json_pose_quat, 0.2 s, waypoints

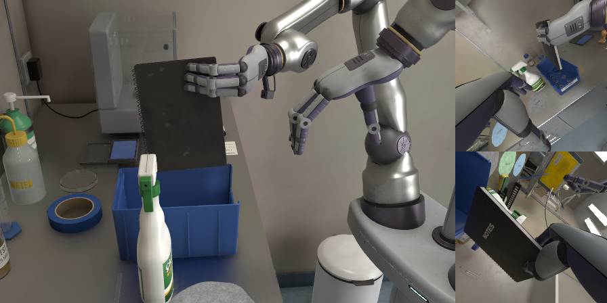R 553 -181 327, 95 -31 0, 31 95 2, 6, tips 18 39 137, 23 63 139, 6 61 137, -12 59 134. L 407 66 298, 0 0 -100, -93 36 0, 106, tips 17 12 136, 28 -115 137, 5 -116 138, -18 -116 134. Camera 840 607 643, -36 -80 -48, -91 41 1
{"right": {"position": [0.553, -0.181, 0.327], "rotation": [0.698, 0.119, 0.698, -0.106], "gripper": 0.006, "thumb": [0.018, 0.039, 0.137], "index": [0.023, 0.063, 0.139], "middle": [0.006, 0.061, 0.137], "ring": [-0.012, 0.059, 0.134]}, "left": {"position": [0.407, 0.066, 0.298], "rotation": [0.000, 0.564, -0.826, 0.000], "gripper": 0.106, "thumb": [0.017, 0.012, 0.136], "index": [0.028, -0.115, 0.137], "middle": [0.005, -0.116, 0.138], "ring": [-0.018, -0.116, 0.134]}}

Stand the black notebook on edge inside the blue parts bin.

{"right": {"position": [0.551, -0.181, 0.320], "rotation": [0.705, 0.107, 0.692, -0.109], "gripper": 0.000, "thumb": [0.014, 0.077, 0.117], "index": [0.022, 0.035, 0.126], "middle": [0.005, 0.053, 0.133], "ring": [-0.011, 0.051, 0.130]}}
